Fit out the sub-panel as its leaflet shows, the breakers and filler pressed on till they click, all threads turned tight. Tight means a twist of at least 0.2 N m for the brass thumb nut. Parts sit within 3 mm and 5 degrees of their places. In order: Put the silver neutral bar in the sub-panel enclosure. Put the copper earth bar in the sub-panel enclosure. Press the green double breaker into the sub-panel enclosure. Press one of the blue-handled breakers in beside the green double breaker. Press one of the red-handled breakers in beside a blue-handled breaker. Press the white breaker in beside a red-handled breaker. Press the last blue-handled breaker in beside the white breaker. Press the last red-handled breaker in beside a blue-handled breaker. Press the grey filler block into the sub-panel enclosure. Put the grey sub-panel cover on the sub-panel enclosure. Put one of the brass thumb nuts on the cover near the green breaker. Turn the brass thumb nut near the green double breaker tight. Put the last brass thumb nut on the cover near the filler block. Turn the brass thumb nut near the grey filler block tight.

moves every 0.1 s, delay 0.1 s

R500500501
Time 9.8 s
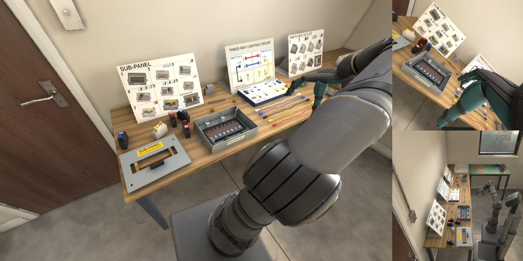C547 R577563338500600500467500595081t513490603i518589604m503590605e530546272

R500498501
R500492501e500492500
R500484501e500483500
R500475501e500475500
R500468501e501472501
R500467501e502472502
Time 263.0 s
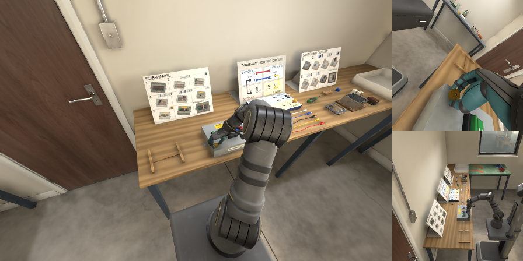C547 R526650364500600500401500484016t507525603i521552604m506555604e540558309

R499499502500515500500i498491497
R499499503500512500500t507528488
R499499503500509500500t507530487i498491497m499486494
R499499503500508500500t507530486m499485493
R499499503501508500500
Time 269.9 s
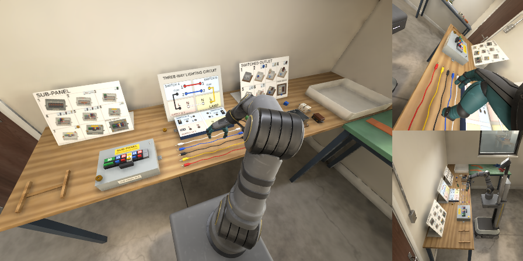C547 R526633364500600500400500508057t512504604i520573605m505574605e539551298

B500456500
R499499500 B500462500
B500469500
B500475500
B500482500
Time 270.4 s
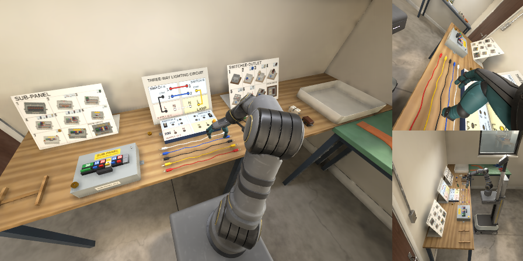C547 R526633364500600500400500508057t512504604i520573605m505574605e536551297

B500488500
hold
hold
hold
hold
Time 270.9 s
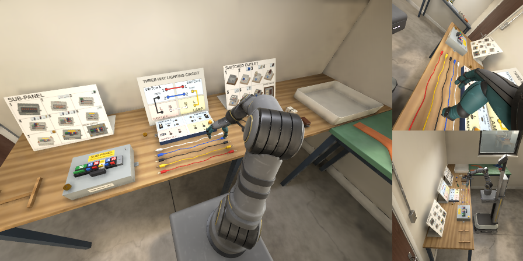C547 R526633364500600500400500508057t512504604i520573605m505574605e536551297

hold
R490500503500502500500
R478500506500504500500
R460500511500507500500
R447500515500509500500
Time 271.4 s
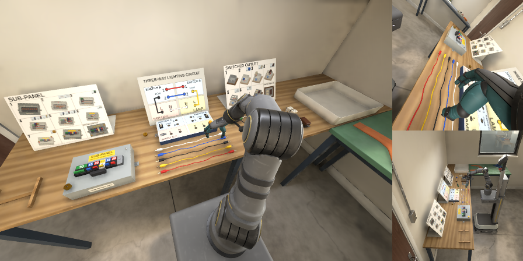C547 R522633365500600500401500510057t512504604i520573605m505574605e536551297

R438500517500511500500
R434499518500512500500
R432499518500512501500
R432499518500512501500
R432500518501512501500
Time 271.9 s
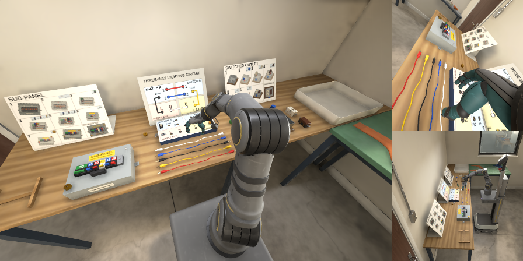C547 R497633372500600499403501525057t512504604i520573605m505574605e531551299

R433500519501512500500
R433500519501512500500
R433500519500513500500
R432499518500513501500
R432499518501512501500
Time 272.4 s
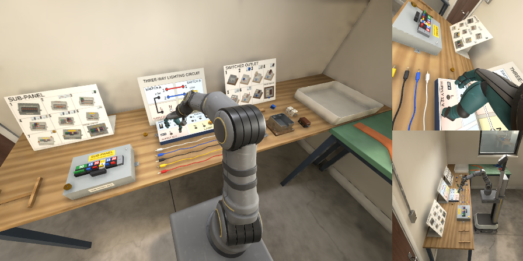C547 R469633380501600499409501542057t512504604i520573605m505574605e523554305

R433499518501512500500
R433500519501512500500
R433500519501512500500
R433500519501512500500
R436501520501512500500
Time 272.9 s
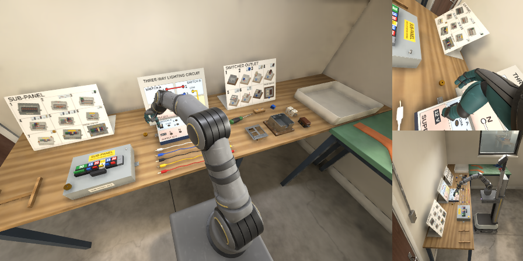C547 R441632387500600499417501557057t512504604i520573605m505574605e508563311

R442503521501511500500
R456512521501508500500
R471524520
R486541515
R494553509
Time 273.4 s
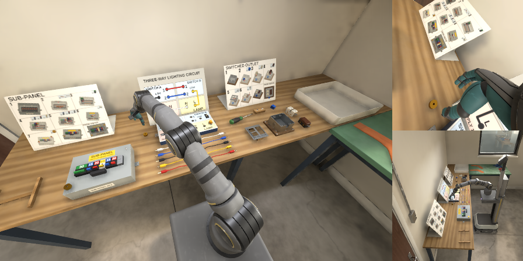C547 R422637395501600499425501566057t512504604i520573605m505574605e492581318

R499552503
R501543501
R502527500
hold
R501504500
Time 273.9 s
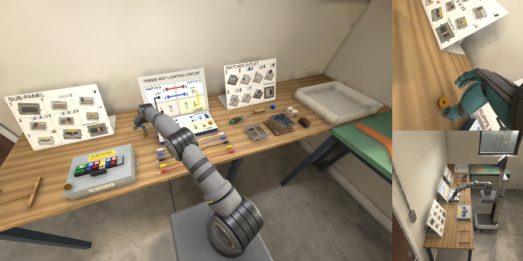C547 R421655396500600500425500566057t512504604i520573605m505574605e489591321

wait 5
R501498501
hold
hold
hold
R503503500
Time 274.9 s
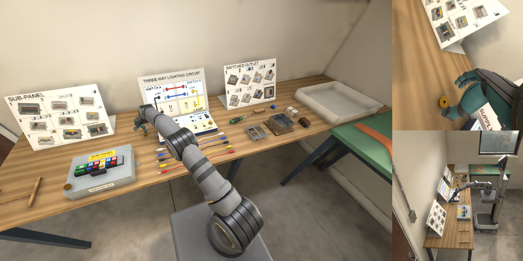C547 R421655396500600500425500566057t512504604i520573605m505574605e489591321

R505508499
R506517499
R505525499500500501500
R504526500
R502522500
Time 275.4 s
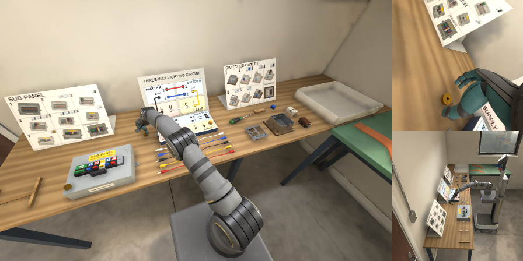C547 R422660396500600500425500566057t512504604i520573605m505574605e490591321

R501513500
hold
hold
hold
Rt500505500i500497500m500497500
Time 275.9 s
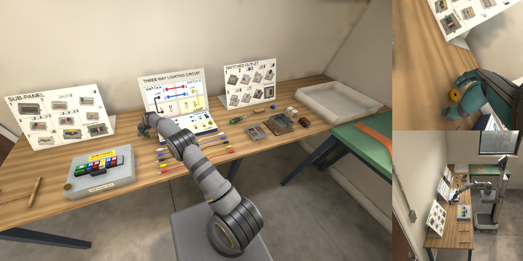C547 R422665396499600500425500566057t512504604i520573605m505574605e490594322

Rt500510500i500491500m500492500
Rt500514500i500487500m500488500
Rt500513500i500488500m500488500
Rt500510500i500488500m500488500
Rt500509500i500495500m500495500
Rt500502500i500495500m500495500
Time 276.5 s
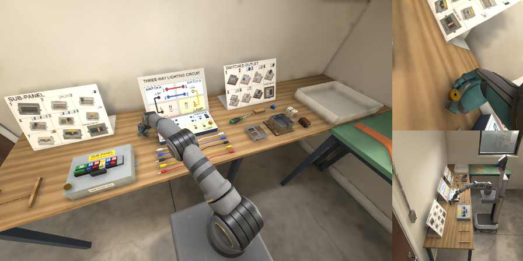C547 R422665396499600500425500566027t512520604i520559605m505560605e490594322

Rt500502500m500496500
Rt501506499i499496499m500496499
Rt502520493i498491497m500491496
Rt503528488i498488495m499488494
Rt503524490i499489496m499489495
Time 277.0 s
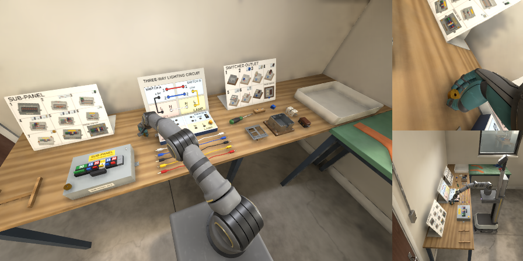C547 R422665396500600500425500566018t513524604i520554605m505555605e490594322

Rt502523491i499487496m499487495
Rt502521492i498488496m500487495
Rt501520493i498489497
Rt501518494i498491498m501489496
Rt501516495i499492498m500491497
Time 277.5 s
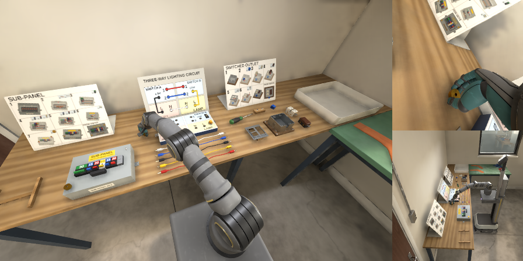C547 R422666396500600500425500566016t513525604i520553605m504555605e490594322

R501494500t500513496i499493498m500492497
R501484500t500511497i499495499m500493498
R501468500t500509498i499496499m500494498
R501452500
R501440500
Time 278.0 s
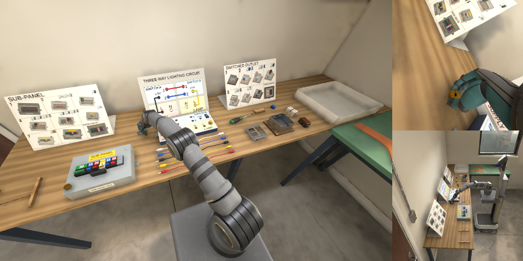C547 R422661396499600500425499566018t512524604i521553605m505555606e490591322

R501434499m500495498
R499439493500494500500t500509498
R495451484500485500500i499497499
R492468471500473500500i499496499
R488483460500462500500
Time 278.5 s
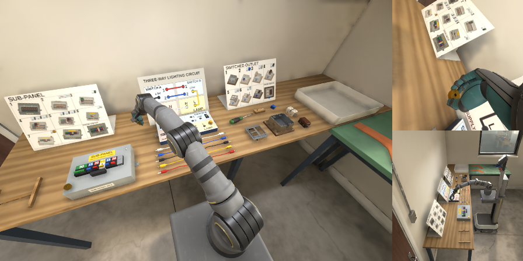C547 R422638394499600500421499562018t512523604i520553605m505555605e492582319

R485492452500454500500
R483497448500450500500
R483499447499450500500t501508498i499497499
R484500448499453500500
R486505451499461500500m500496498
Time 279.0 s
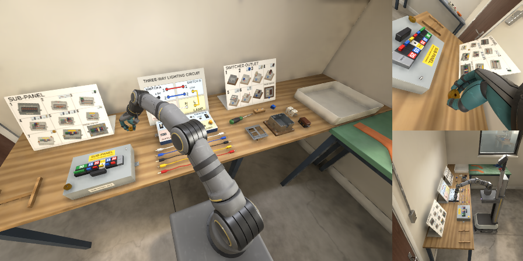C547 R416634378500600501401500513018t512523604i520553605m505555605e495581320

R487511457499473500500t501509497
R491518468499485500500t501510497i499496499m500495498
R495522480t501512497i499495499m500494498e497497496
R498520491t501516495i499492498m500491497
R500513497t502518494i499491497m500490496
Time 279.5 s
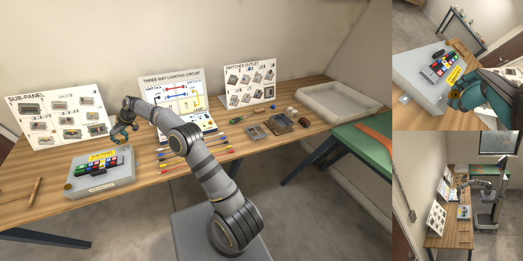C547 R410638360500600500405500469018t512524604i520553606m505555605e493583320

Rt502518494i499490497m500489496
Rt501517494i499492497m500490496
Rt501516495m499491497
R501499500t501515496i498493498m499491497
Rt501514496i498494498
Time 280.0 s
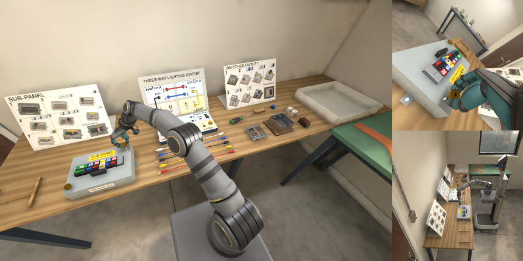C547 R410642359500600499405500469017t512524604i521552605m506555605e492583319

R501500499m500492497
R502502499t501512496i499495498
R502504499t501511497i499495499m500493498
R502505499
R501506500t502514496i499494498m500492497
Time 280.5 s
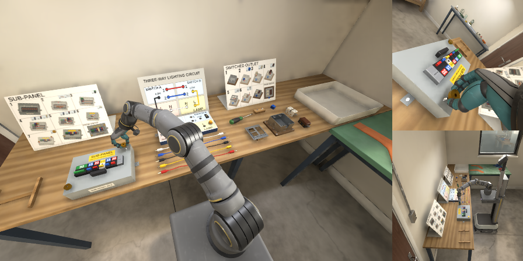C547 R410643358500600499405500469018t512524604i520553605m505555605e493583319

R501506500i499494498
R501506500t501512497i499495498m500493497
R501506500
R501506500
R501507500t501513497
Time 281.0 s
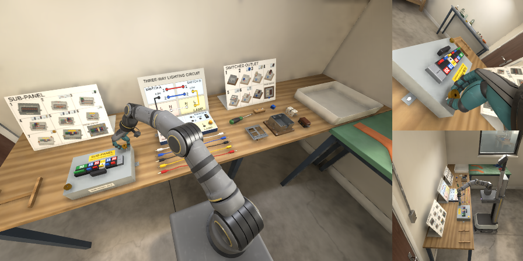C547 R410645358500600499405500469018t512524604i520553605m506555605e493583320

R501507500t501514496
R501507500i499494499
R501506500t501513496
R501505500i499495498
Rt501512497
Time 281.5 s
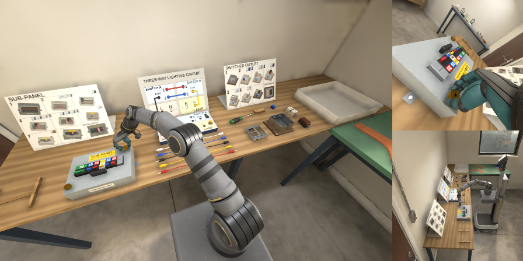C547 R410648358500600499405500469017t512524604i520553605m506555605e493584320

Rt501510497i499496499m500494498
R501499500t501513496
Rt501514496i499495499m499493498
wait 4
Rt501509498i500497499m500496498
Rt500501500i500499500m500499500
Rt500499500i500501500m500501500
Rt500499500i500502500m500502500
Rt500498500i500503500m500502500
Rt500498500i500503500m500503500
Rt500493500i500508500m500506500
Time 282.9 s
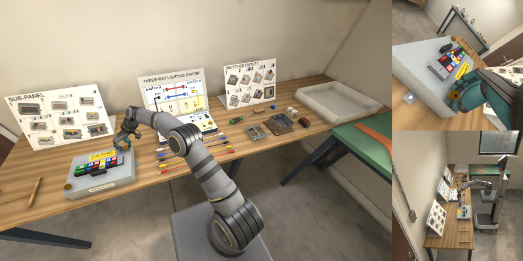C547 R410649358500600499405500469021t512522604i520554605m505556606e492584320

Rt501495500
hold
Rm501501500
hold
hold
hold
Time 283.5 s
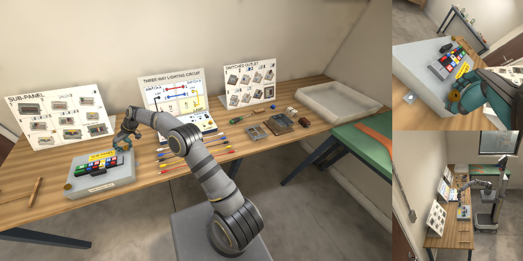C547 R410649358500600499405500469034t513516604i520562605m506562606e492584320

hold
R495499493
R489500487
R485500484
R484499487
R484499493t500504500
R484499500t499505500
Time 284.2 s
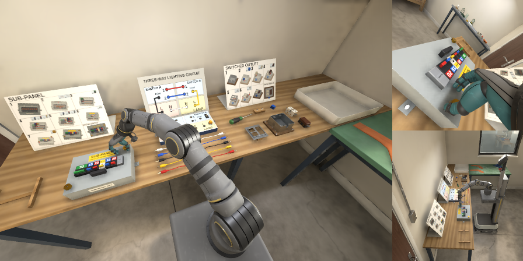C547 R406649354500600499405500469038t514512605i520562605m506562606e490584319

R486499507t498506500
R489500511t496506499
R495500515t494505499
R500501516t493501499
R506500515t493498500
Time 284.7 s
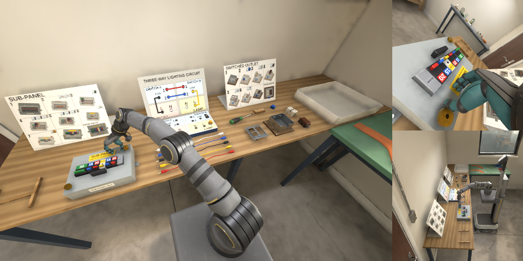C547 R401649356500600499405500469030t516520604i520562605m506562606e486592318

R511500513
R515500509t496494501
R516501504t498491501
R515500497t501489502
R513500492t504489501
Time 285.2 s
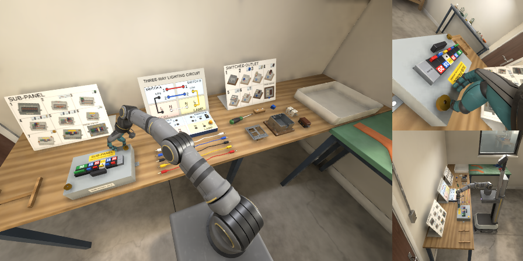C547 R404649359500600500405500469027t507523603i520562605m506562606e487593320

R509500487t507491501
R504500485t509495501
R498499485t510500501
R492499488t509504501
R488499492t507508500
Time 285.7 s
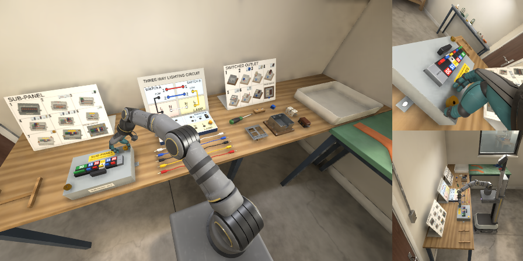C547 R407649356500600500405500469043t510507605i520562605m506562606e490585319

R486499498t504510500
R487500505t500510499
R490500509t497509499
R494500513t495507499
R500500515t494504499
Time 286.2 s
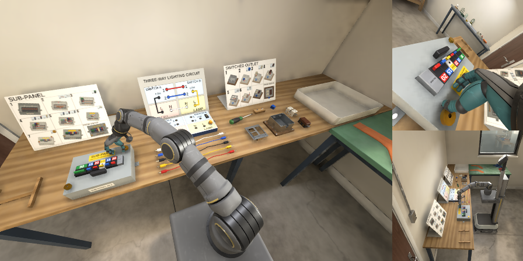C547 R402649355500600499405500469034t520516604i520562605m506562606e486590318

R506500515t493501500
R511500513t493498500
R514500509t493494501
R516501504t494490502
R516501498t497487502
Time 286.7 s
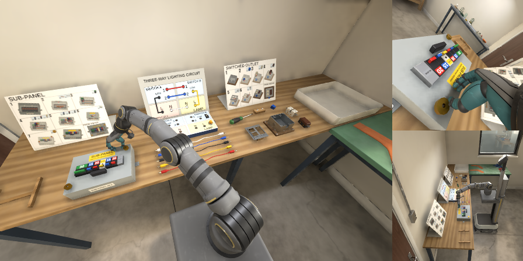C547 R403649359500600499405500469023t512527602i520562605m506562606e486595319

R514501493t501484503
R510501487t505485502
R504500484t509489502
R498499485t511496501
R492499488t510502500
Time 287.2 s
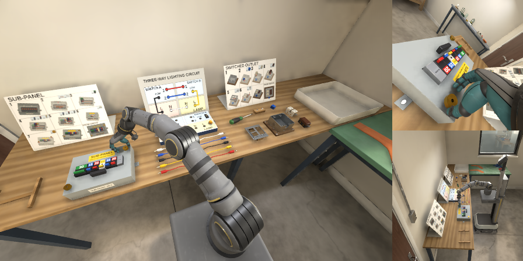C547 R407649357500600500405500469040t505510604i520562605m506562606e490586319

R488499493t508506500
R487499498t504509500
R488500504t500510500
R490500509t497511499
R494500513t495510499
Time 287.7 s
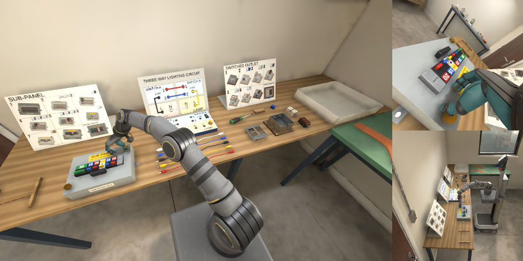C547 R403649354500600499405500469041t520509605i520562605m506562606e487588318

R499500516t494507499
R506501515t492503500
R511501513t491499500
R515501509t491496501
R516501504t493491501
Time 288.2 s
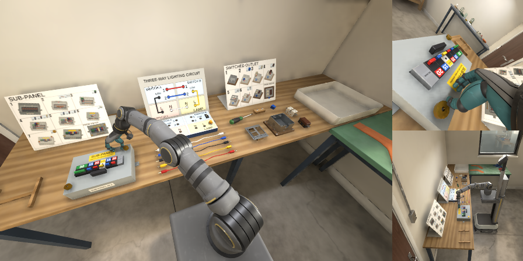C547 R402649359500600499405500469024t516526603i520562605m506562606e485596319

R516501498t496487502
R514501494t500485502
R511500493t504485502
R507500494t508488502
Rt511494501
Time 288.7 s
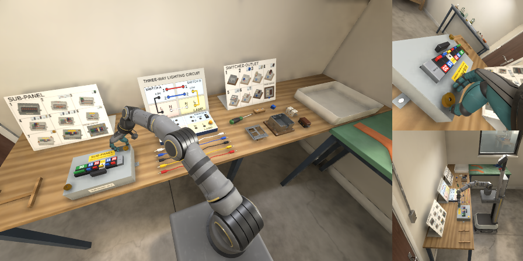C547 R407649358500600500405500469035t503515603i520562605m506562606e490588320

Rt510499501
Rt507502500
Rt504504500
R500499498t502506500
R500499493t501507500
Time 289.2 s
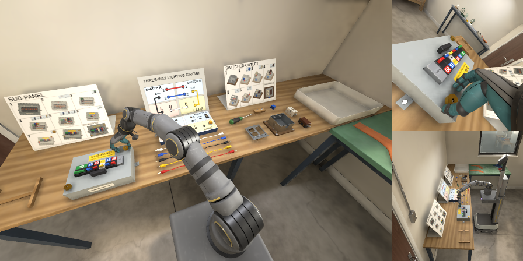C547 R407649357500600499405500469041t515509605i520562605m506562606e490587320

R497499489t500508500
R493499488t499509500
R490500491t498508499
R487500496t497509499
R486500502t496509499
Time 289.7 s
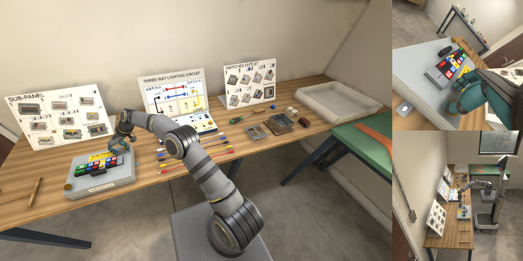C547 R406649354500600499405500469038t516512605i520562605m506562606e490585319

R488500508
R491499512t494505499
R496500516t494501499
R502500516t494498500
R508500513t498496501
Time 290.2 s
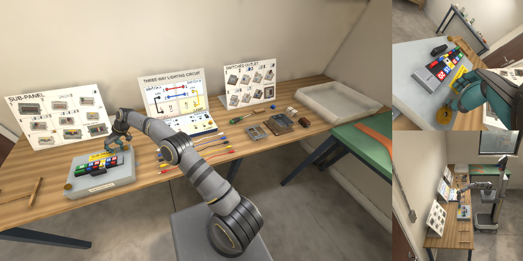C547 R401649357500600499405500469028t513522604i520562605m506562606e485594319

R513500510t499494501
R516500505t501494501
R516500499t502492501
R515500493t503491501
R511500487t505492501
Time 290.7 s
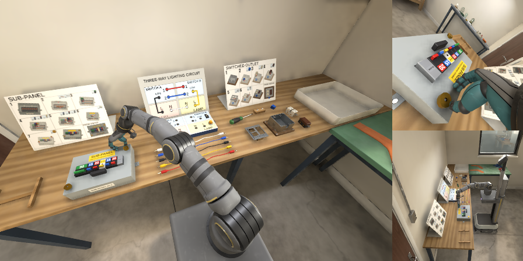C547 R405649360500600500405500469030t508520604i520562605m506562606e488593320

R506499483t508495501
R500499483t509499500
R494499484
R488499488t506506500
R485499495t502506500
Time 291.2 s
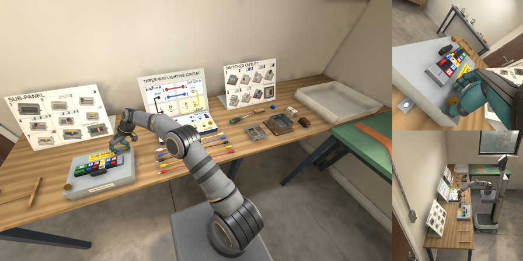C547 R407650355500600499405500469040t515510605i520562605m506562606e491585319

R485499502t500507500
R487500508t498505500
R491500512t496505500
R497501516t494503500
R503501516t494500500
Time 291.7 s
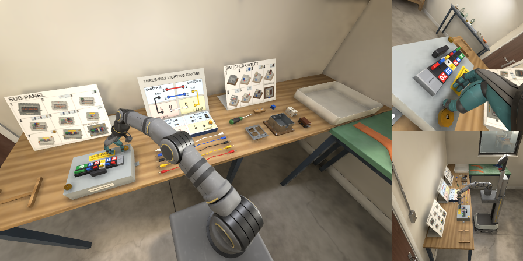C547 R401649355500600499405500469032t518518605i520562605m506562606e486592319

R510500515t493498500
R514500511t494495500
R517500507t495492500
R518500500t498490500
R516500493t501489501
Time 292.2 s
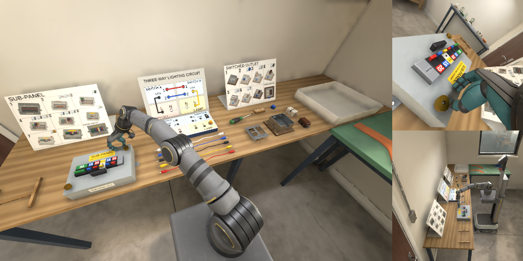C547 R404649360500600500405500469027t509523603i520562605m506562606e486596320

R512500488t503491501
R506500484t505494501
R500500483t507498501
R494499484t508501501
R489499488t508505500
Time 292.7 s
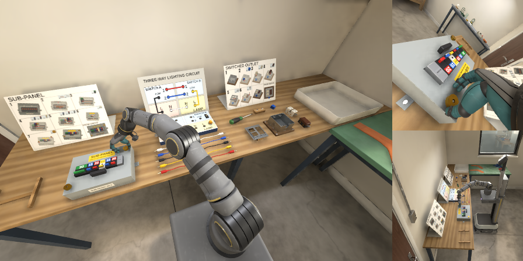C547 R407650357500600500405500469041t507509604i520562605m506562606e491586320

R485499493t506508500
R484500500t503511500
R486500507t499512500
R490500512t496511499
R496500516t494508499
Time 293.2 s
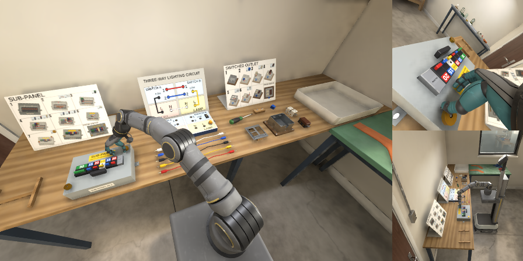C547 R402650354500600499405500469039t519511605i520562605m506562606e487590319

R503501517t493503499
R509500517t494499500
R514500514t495497500
R519500511t497494501
R522500503t498491501
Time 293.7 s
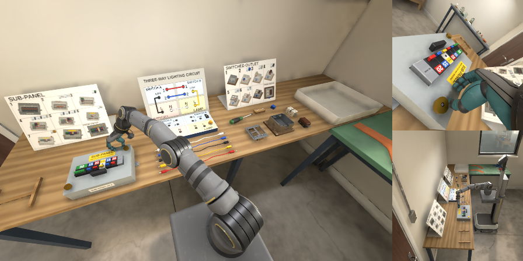C547 R402650360500600499405500469025t512525603i520562605m506562606e485599320

R522499494t500493501
R518499489t501496501
Rt502499501
R506499495t502500500
hold
